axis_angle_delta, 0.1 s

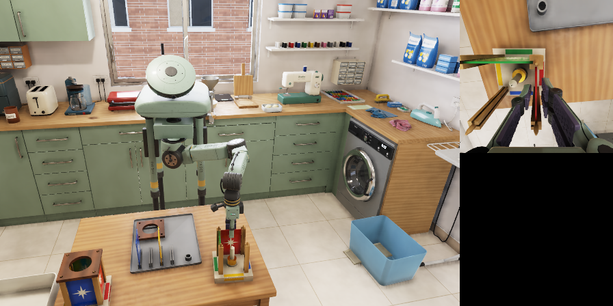R 727 253 904, 0 0 -100, -100 -1 0, 19. Base. Camera 1821 122 1803, -90 10 -43, 10 99 2

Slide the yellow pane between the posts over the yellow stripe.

position: 0.0 0.0 0.0
base: 0.0 0.0 0.0
